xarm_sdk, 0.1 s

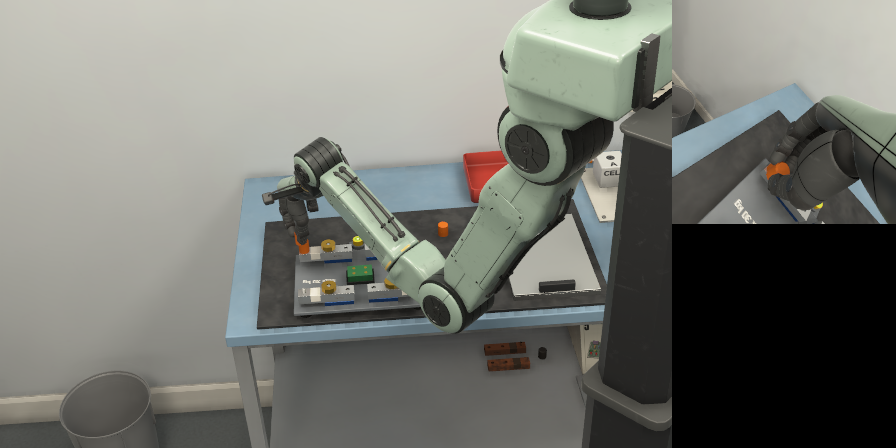R 686 -43 135, 2 0 -100, 90 -43 1, 12, tips 20 39 148, 31 68 150, 8 71 150, -14 52 67. Base. Camera -501 911 1222, 61 -54 -58, -70 -71 -8
arm.set_servo_cartesian([686.0, -43.2, 135.1, 179.3, -0.5, 64.6])
arm.set_gripper_position(85)
arm.move_thumb(19.7, 39.1, 148.2)
arm.move_index(30.7, 68.4, 150.0)
arm.move_middle(7.9, 71.1, 149.6)
arm.move_ring(-13.5, 51.6, 67.2)
base.move(0.0, 0.0, 0.0)

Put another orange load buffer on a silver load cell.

arm.set_servo_cartesian([647.7, -7.9, 133.7, 180.0, -0.4, 64.6])
arm.set_gripper_position(0)
arm.move_thumb(21.8, 60.0, 141.2)
arm.move_index(28.9, 58.2, 146.3)
arm.move_middle(7.4, 60.5, 144.8)
arm.move_ring(-13.5, 52.0, 67.5)
